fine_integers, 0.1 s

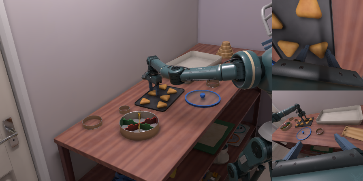R 444 -132 269, 32 83 -45, 91 -40 -9, 110. L 499 560 32, 0 0 -100, 91 41 0, 57. Base. Camera -1124 879 864, 89 -11 -44, -16 -98 -7
44444,-13208,26934,-19130,-11683,-10937,11000,49881,55955,3176,-17052,-26350,-29,5657,0,0,0

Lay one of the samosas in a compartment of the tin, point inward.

44444,-13208,26934,-19130,-11683,-10936,11000,49881,55957,3188,-17054,-26353,-39,5350,1,-1,-1
